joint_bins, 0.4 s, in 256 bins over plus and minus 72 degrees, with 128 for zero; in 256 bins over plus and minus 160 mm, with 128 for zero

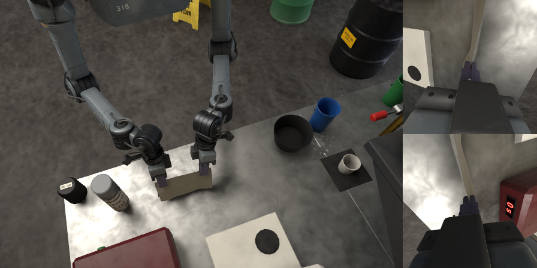R joints 8 9 -21 100 -33 -85 -31, 488 -121 97, 33 -2 -94, 94 -5 33, 3. L joints 9 -1 -21 94 -32 -80 -40, 495 26 99, 31 -18 -93, -94 5 -32, 3. Torso joints 639. Base. Camera 848 -74 1016, -47 13 -87, 32 95 -3

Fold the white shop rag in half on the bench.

142 166 72 137 165 150 152 13 129 160 87 139 164 154 137 13 128 128 128 128
